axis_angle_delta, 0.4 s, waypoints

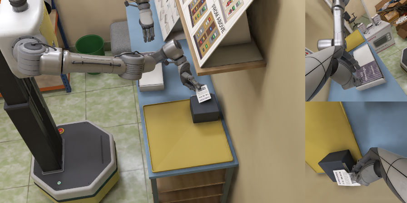R 764 -155 892, 55 -83 -7, -4 6 -100, 0, tips 18 46 133, 25 56 136, 7 56 135, -11 51 132. L 561 209 945, 1 -9 -100, -8 99 -9, 23, tips 15 -31 134, 25 -70 136, 6 -70 135, -11 -71 131. Base. Camera 455 -1254 2170, 5 64 -77, 99 -15 -6

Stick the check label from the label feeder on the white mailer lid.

right position: 0.1 3.5 2.3; rotation: -1.00 0.05 0.03 0.1; gripper: 0.0; thumb: -0.1 0.7 -0.3; index: -0.1 -0.7 -0.3; middle: 0.0 -0.3 -0.2; ring: 0.0 0.1 0.0
left position: 0.0 0.0 0.0; gripper: 2.2; thumb: 0.0 0.0 0.0; index: 0.0 0.0 0.0; middle: 0.0 0.0 0.0; ring: 0.0 0.0 0.0
base: 0.0 0.0 0.0
